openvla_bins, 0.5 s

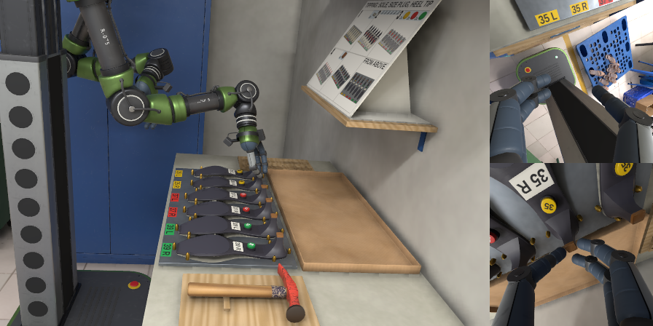R 48 25 1297, 30 87 40, 24 -47 85, 10, tips 0 -16 145, 12 16 147, -12 7 144. L -326 -132 1364, -7 99 -10, -32 -11 -94, 58, tips 0 39 146, 12 -37 147, -12 -37 147. Base. Camera 1321, 9 -94 -33

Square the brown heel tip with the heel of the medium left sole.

130 117 121 128 127 129 44 128 127 128 128 128 128 128 135 130 128 128 128 128 128 128 118 128 128 128 128 128 128 128 128 128 128 128 128
